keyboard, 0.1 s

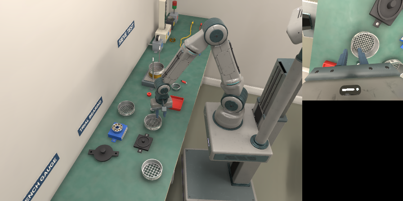R 48 1047 909, -1 100 0, -98 -1 -19, 30. Base. Camera 1927, 0 71 70, 100 1 0

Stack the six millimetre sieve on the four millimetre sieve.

-
